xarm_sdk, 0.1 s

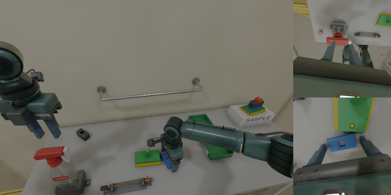R 451 -100 813, 0 0 -100, 94 35 0, 92. L 367 271 1096, -2 -1 -100, 1 -100 1, 36. Base. Head 0 37. Camera 116 0 1405, 80 0 -60, 0 -100 0
right.set_servo_cartesian([451.4, -99.9, 812.7, -179.7, 0.1, 110.3])
right.set_gripper_position(711)
left.set_servo_cartesian([366.5, 271.2, 1095.7, 179.4, 1.0, 0.4])
left.set_gripper_position(279)
base.move(0.0, 0.0, 0.0)
head.move(-0.1, 36.6)

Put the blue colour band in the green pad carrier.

right.set_servo_cartesian([450.8, -99.8, 812.6, -180.1, 0.2, 110.3])
right.set_gripper_position(408)
base.move(0.2, 0.0, 0.0)
head.move(0.0, 36.7)
